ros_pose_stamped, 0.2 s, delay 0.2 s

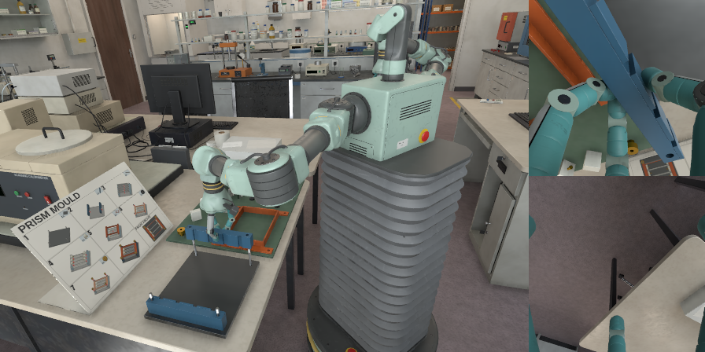R 284 -298 373, 0 0 -100, 72 70 0, 142, tips 0 -82 147, 71 41 147, -71 41 147. L 159 570 117, 1 0 -100, -64 77 -1, 12, tips 0 32 145, 5 -2 145, -5 -2 145. Base. Camera -598 861 692, 76 -47 -44, -55 -84 -6
right_pose: {position: {x: 0.2844, y: -0.2984, z: 0.3729}, orientation: {x: -0.389, y: -0.921, z: 0.001, w: 0.001}}
right_gripper: {position: 0.1421}
right_thumb: {thumb_x: 0.0000, thumb_y: -0.0818, thumb_z: 0.1467}
right_index: {index_x: 0.0707, index_y: 0.0408, index_z: 0.1467}
right_middle: {middle_x: -0.0707, middle_y: 0.0408, middle_z: 0.1467}
left_pose: {position: {x: 0.1587, y: 0.5703, z: 0.1169}, orientation: {x: -0.339, y: 0.941, z: -0.003, w: 0.002}}
left_gripper: {position: 0.0120}
left_thumb: {thumb_x: 0.0000, thumb_y: 0.0315, thumb_z: 0.1454}
left_index: {index_x: 0.0048, index_y: -0.0022, index_z: 0.1449}
left_middle: {middle_x: -0.0047, middle_y: -0.0022, middle_z: 0.1445}
base: {forward: 0.0000, left: 0.0000, turn_left: 0.000}

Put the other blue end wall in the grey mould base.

right_pose: {position: {x: 0.2844, y: -0.2989, z: 0.3728}, orientation: {x: -0.389, y: -0.921, z: 0.001, w: 0.001}}
left_pose: {position: {x: 0.1582, y: 0.5698, z: 0.1083}, orientation: {x: -0.339, y: 0.941, z: -0.006, w: 0.006}}
left_gripper: {position: 0.0284}
left_thumb: {thumb_x: 0.0000, thumb_y: 0.0026, thumb_z: 0.1315}
left_index: {index_x: -0.0274, index_y: 0.0163, index_z: 0.1119}
left_middle: {middle_x: 0.0274, middle_y: 0.0156, middle_z: 0.1121}
